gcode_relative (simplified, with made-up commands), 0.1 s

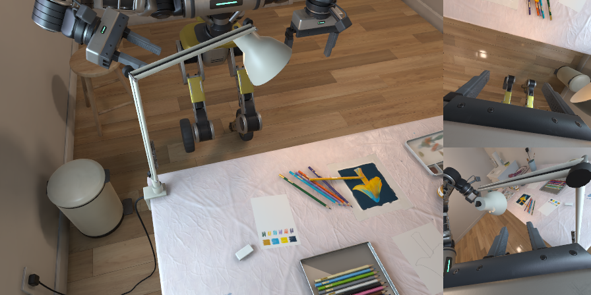R 534 -284 482, 32 83 -45, 82 -48 -31, 40. L 492 124 392, 0 0 -100, 0 -100 0, 110. Camera 1116 -276 893, -59 15 -79, 25 97 0

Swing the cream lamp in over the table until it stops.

T1 G91 G1 X7.4 Y-1.0 Z6.0 A5.7 B6.1 C-3.4 S39.6
